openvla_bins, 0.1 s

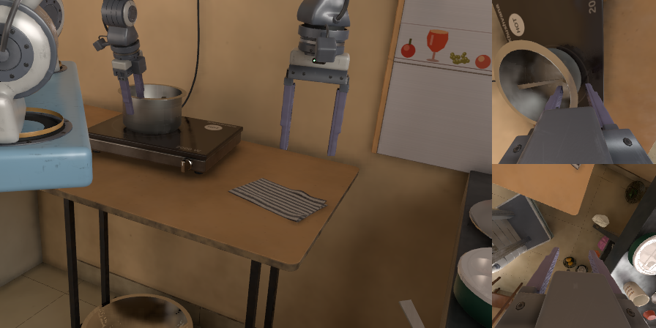R 94 -30 750, -8 93 36, 98 14 -14, 60. L -287 -154 1294, 2 81 59, -37 56 -75, 45. Camera 488, 8 -93 -36

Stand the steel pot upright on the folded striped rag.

128 128 128 128 128 128 191 128 128 128 128 128 128 142
